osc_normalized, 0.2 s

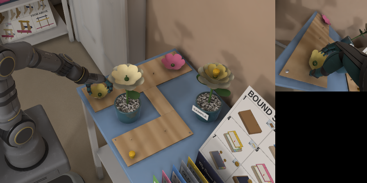R 392 112 813, 4 -1 -100, 96 -28 4, 58, tips 13 5 105, 18 75 105, 3 76 105. Camera 97 -735 1859, 31 56 -77, 87 -49 -1

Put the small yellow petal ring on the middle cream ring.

[0.002, 0.001, 0.055, 0.000, 0.000, 0.000, -0.08, 0.000, 0.000, 0.000, 0.000, 0.000, 0.000, 0.000, 0.000, 0.000]
